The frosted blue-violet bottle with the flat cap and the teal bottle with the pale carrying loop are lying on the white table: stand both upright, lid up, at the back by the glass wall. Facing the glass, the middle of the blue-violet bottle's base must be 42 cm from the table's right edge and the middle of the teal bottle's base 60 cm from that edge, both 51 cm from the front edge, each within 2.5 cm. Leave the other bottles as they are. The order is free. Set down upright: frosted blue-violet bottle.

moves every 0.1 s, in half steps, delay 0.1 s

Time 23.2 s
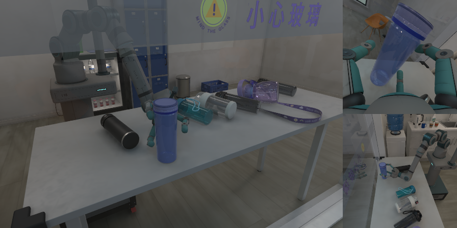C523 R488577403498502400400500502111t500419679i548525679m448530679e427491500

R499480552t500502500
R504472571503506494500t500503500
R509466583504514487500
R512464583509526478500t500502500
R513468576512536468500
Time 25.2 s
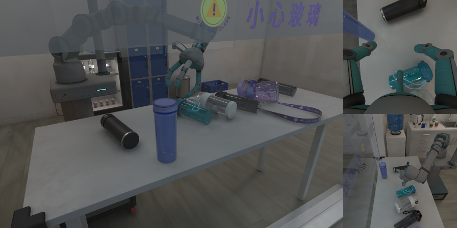C523 R507560470455583467512542590108t500423679i548525678m448530679e437485525

R543494542519542458500
R545498540519542458500
R546502539518542459500
R543510533516538464500
R538516526514532467500
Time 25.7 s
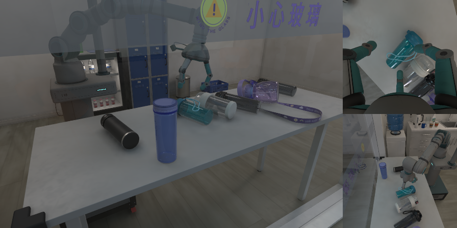C523 R520560482483598494558515580108t500423679i548525679m448530679e432477523

R525528517509522478500
R513532509505510488500
R504524504
hold
hold
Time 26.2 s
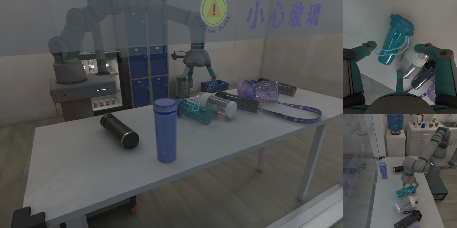C523 R526567487499600503572498570108t500423679i548525679m448530679e429473523

hold
R499530504500504500500
R498560511500508500500
R496572510500506500500
R499562501
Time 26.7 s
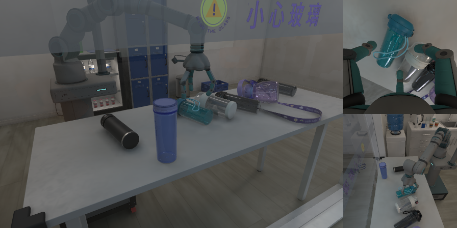C523 R526574488499600503574498568108t500423679i548525678m448530679e430475523

R500554497
R501546496
R502536491499500501500
R505528488497500503500
R507524490493500505500
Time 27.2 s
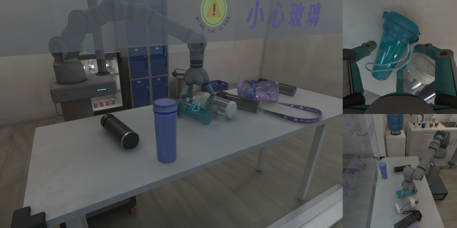C523 R526588488499600503574499567108t500423679i548525678m448530679e433481522

R504520490492500506500
R501516490490500508500
R499512489489500509500
R498508493489500509500
R497504495490500508500
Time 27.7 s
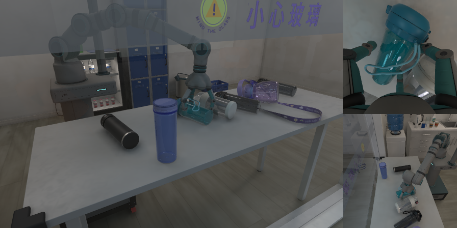C523 R527593485492600495574509567108t500423679i548525678m448530679e437488523

R497502497493498507500
R496502499495498506500
hold
hold
hold
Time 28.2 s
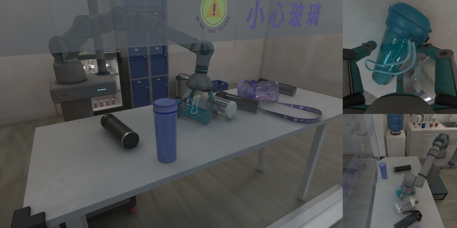C523 R526594483486598489573517566108t500423679i548525679m448530679e439491524

hold
Rt500514500
hold
Rt500514500
Rt500513499
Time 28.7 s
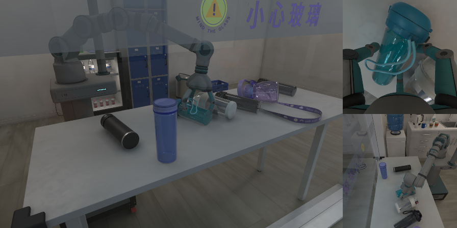C523 R526594483486598489573517566102t500433679i548525679m448531679e439491524

Rt500514498m500498499
Rt500514498m500496499
Rt500514498m500493499
Rt500514498m501492500
Rm503491500
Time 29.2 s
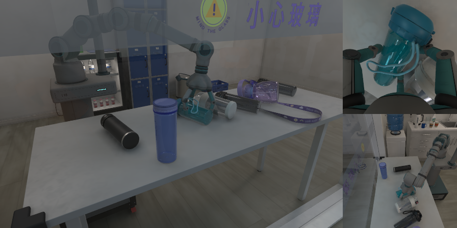C523 R526594483486598489573517566100t500440679i548529679m447533679e439491524

Ri501495500m504490500
hold
hold
R500500500t500509500
hold
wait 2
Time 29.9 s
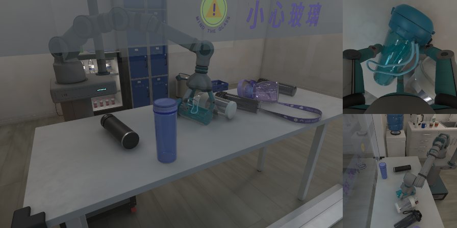C523 R526594483486598489573517566100t500439680i548529679m448532679e439491524

hold
Rt500510500
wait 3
R499498499
R499494499
R499488499
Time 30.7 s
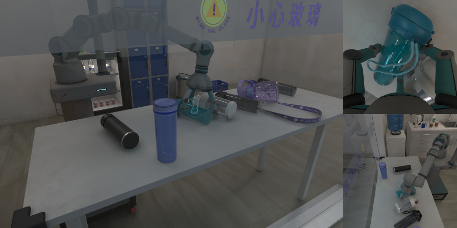C523 R526594483486598489573517566100t500439681i548529679m448532679e439491524

R501482499
R500476497
R499474499
R500482500
R500494500
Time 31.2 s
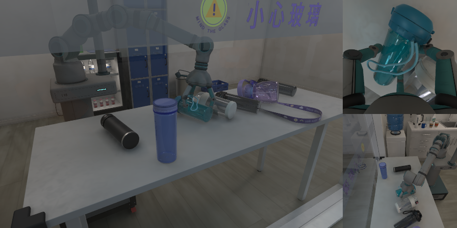C523 R525589483486599489573517566100t500439681i548529679m448532679e438488524

hold
hold
R498478496
R497456489499500501500
R496444475495490509500
R492448464490480518500
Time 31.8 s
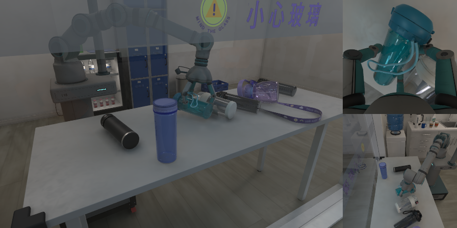C523 R525584482486598489573518566100t500439681i548529679m448532679e437486524

R491456457484470526500
R491466457480464531500
R491476457478460534500
R493480456476460535500
R495484455476460535500
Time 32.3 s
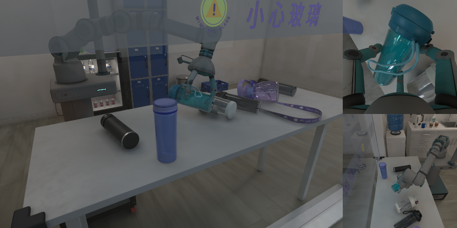C523 R522572469470590468543543579100t500439681i548529679m448532679e442495524

R495486455476458535500
R496488456475458534500
R498490458475458534500
R501490457478458534500
R501494457478458534500
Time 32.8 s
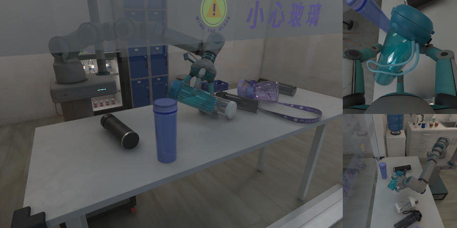C523 R521568456462568437494566575100t500439681i548529679m448532679e444502527

R499496459475458534500
R499498459475456534500
R502498459476456535500
R502498459476456535500
R504502460478456534500
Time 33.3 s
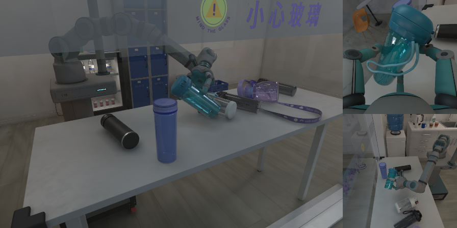C523 R521565443475540412445569547100t500439681i548529679m448532679e441496526

R504504460478456534500
R504506460476456535500
R505508464476456535500
R505510464478456534500
R505512464478456534500
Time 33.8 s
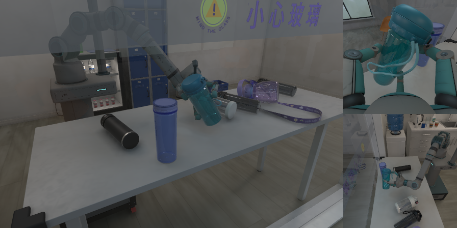C523 R524566432505515401413549503100t500439681i548529679m448532679e435490520

R505516464478456534500
R504522466478456534500
R503526470479458532500
R501530474483464528500
R500532479490476518500
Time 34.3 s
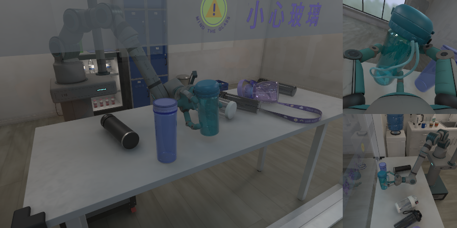C523 R527570424541502409410515459100t500439681i548529679m448532679e428488506

R501532484496488507500
R500520492
hold
hold
hold
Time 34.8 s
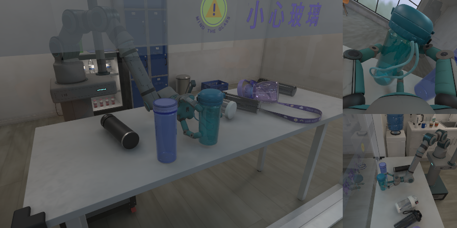C523 R528576420551502414414505449100t500439681i548529679m448532679e427491500

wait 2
R503510500
R504520501
R501520501
R500514500
R500508500
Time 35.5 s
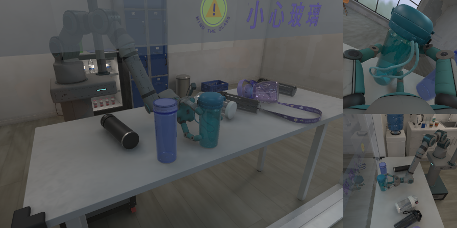C523 R528580421551502414414505449100t500439681i548529679m448532679e428494500

hold
R500500500
hold
hold
R500502500t500504500
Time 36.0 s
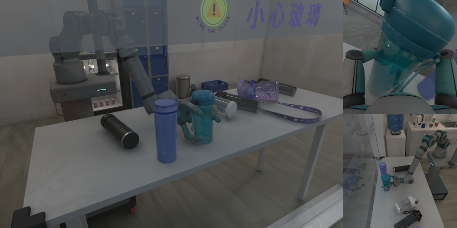C523 R528581420551502414414505449091t500446680i550526679m450525679e428495500

Rt500504500
Rt500505500
Rt500505500
Rt500505500
Rt500506499
Rt500506499
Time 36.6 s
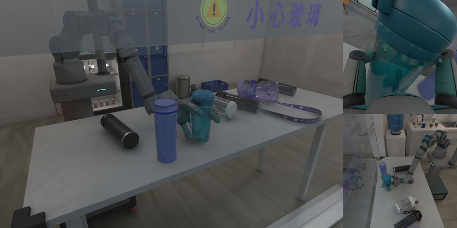C523 R529581420551502414414506449086t500452681i550526679m451524679e428495500

hold
hold
hold
Rt500491500i507507501
Rt500488502
Rt500488501i507506500
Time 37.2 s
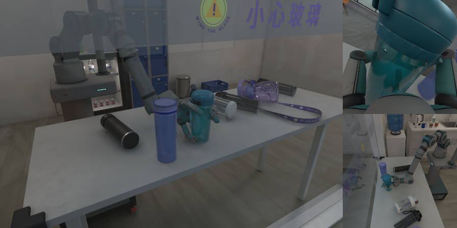C523 R529581420551502414414506449088t500452680i552528679m451524679e428495500

R500498500t500488501i508505500
Rt500488500i508505500
Rt500488500i508505500
Rt500489499i508505499
Rt500492500i508505499
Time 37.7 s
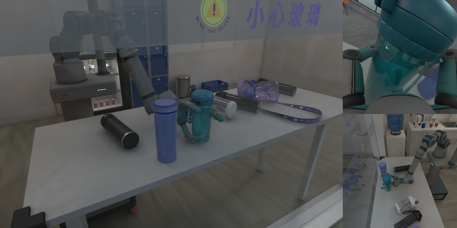C523 R528581421551502414414505449115t500429682i566538679m451524679e428495500

Rt500494500i507504499
Rt500496500
Rt500496500i503501500
Ri502501500
Rt500497501i502500501
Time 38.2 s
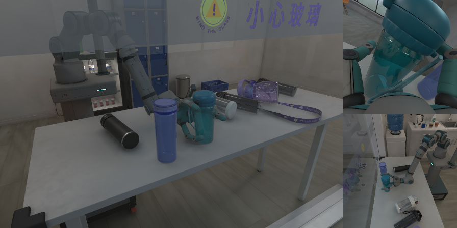C523 R528581420551502414414505449127t500420682i574544678m451524679e428495500

Rt500497501i502501501
Rt500497500i502501500
Rt500495500i503500501
Ri503500500
Rt500496500i502500500
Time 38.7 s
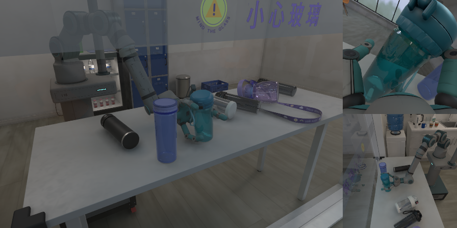C523 R528581420551502414414505449134t500415682i578546679m451524679e428495500

Rt500496500i502501500
Rt500496499
Rt500496499i502501500
Rt500496500i501501501
Rt500498500i501501500
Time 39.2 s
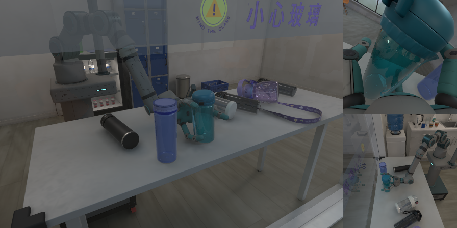C523 R528581421551502414414505449142t500408682i582547679m451524679e428495500

Rt500497500
Rt500496499
hold
Rt500497499
Rt500497500
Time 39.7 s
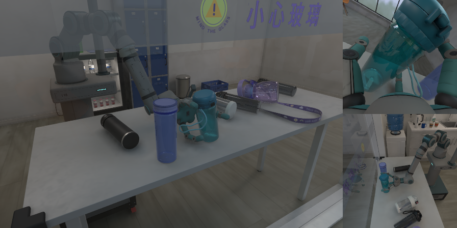C523 R528581421551502414414505449147t500402681i584549679m451524679e428495500

Rt500498500
Rt500497500
Rt500496499
Rt500495498i500499500
Rt500495498
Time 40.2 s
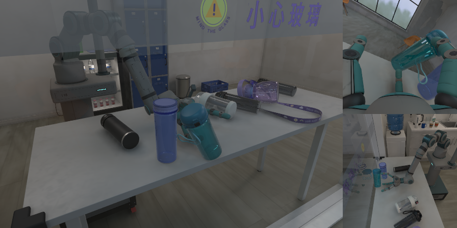C523 R528581421551502414414505449150t500397680i583548679m451524679e428495500

hold
hold
Rt500498499
hold
hold
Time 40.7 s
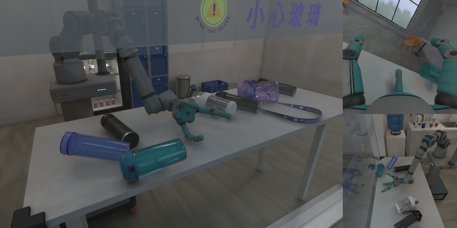C523 R528581421551502414414505449153t500391678i583548679m451524679e428495500

hold
hold
hold
hold
R494482500t500514501i491495500m487512500
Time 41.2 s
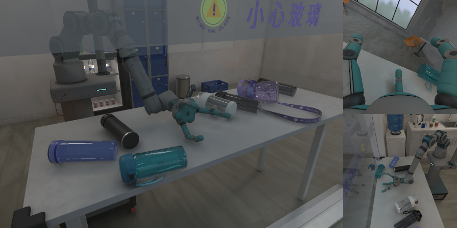C523 R528581421551502414414505449154t500390678i583548679m451524679e428495500

R487464502501502499500t500517501i489494500
R480450501510506495500t500519500i490494500m489510500
R472446499519514488500t500516500i489494500
R466444493527522482500t500515500i490494500
R460456491533526478500t500513500i495497500
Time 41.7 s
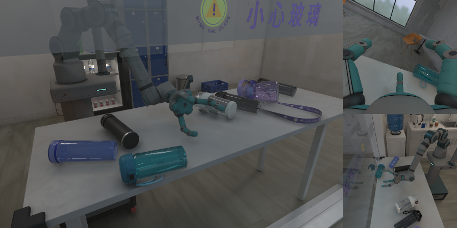C523 R524571420547506412412513454139t500414679i570540679m438536679e424484503

R457464488536528475500t500503500m501500500
R457472485537528477500t500500501i494497500m506497499
R458478484538530475500t500501500i498499500m500500499
R457486485538532475500t500502500m499500500
R457490482540530477500t500504499m497502500
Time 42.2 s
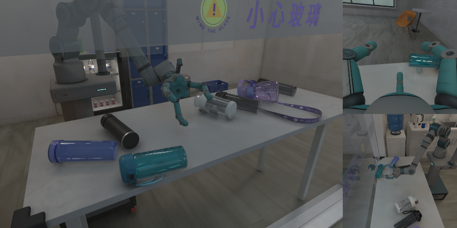C523 R512563417528528408411544486125t500424679i562536679m441534678e417469509

R456492480541530475500t500503500
R456496480538530475500
R456500480538530475500
R456502477538530475500
R456506477538528475500
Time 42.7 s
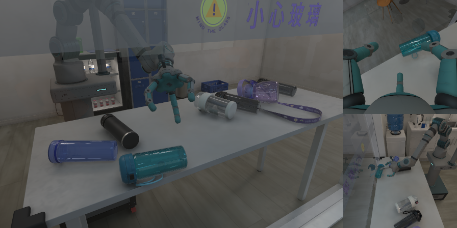C523 R498563411513558420429562534125t500428679i562536679m438536678e409459510

R455508476537528477500
R455510473537530477500
R456516471538528478500
R454518467536526478500
R456522468531524480500
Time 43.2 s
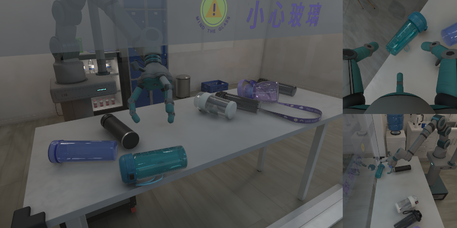C523 R486566405511579440455558568125t500428679i562536679m438536678e405456506

R462526471526520483500
R470526473518514489500
R478520477510508495500
R487514488
hold
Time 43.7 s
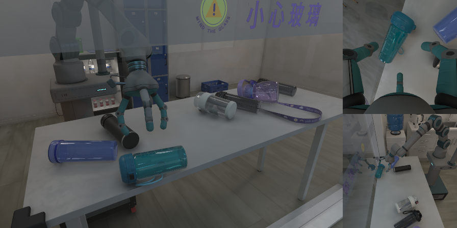C523 R477573397514588455474547585125t500428679i562536679m438536678e404458499

hold
Rt500493500i492495500m507495500
Rm508495500
Ri492495500m507496500
Rt500498500i493496500m506497500
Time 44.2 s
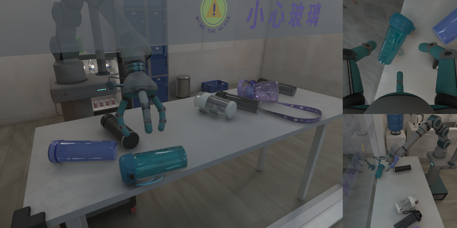C523 R477574397514588455474547584119t500422679i556532679m444532678e404458499

Ri494496500m506497500
Ri494497500m506497500
Ri494497500m505497501
Ri494497500m505497501
Ri496498500m505497500
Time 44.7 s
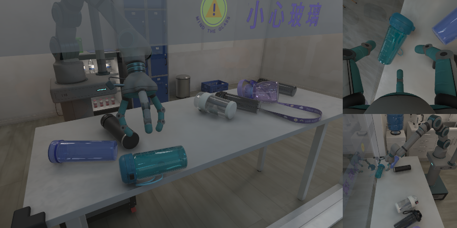C523 R477574397514588455474547584106t500421679i547527679m452528679e404458499

hold
hold
hold
R501518487
R500538476497498500500
R501548472
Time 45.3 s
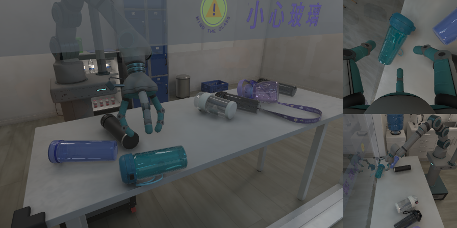C523 R477575396514588455474547584101t500421679i544526679m456526679e405459498

R506544473499498499500
R507542477
R507538480499500499500
R505532483
R503526484
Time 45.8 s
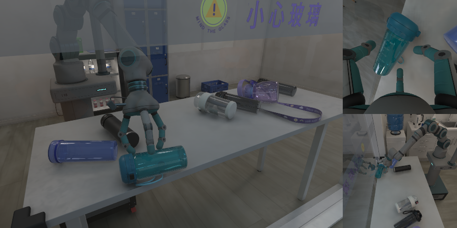C523 R478587389515588454473548584101t500421679i544526679m456526679e409468492

R502520489
R502516491
R503510494
R501508496
hold
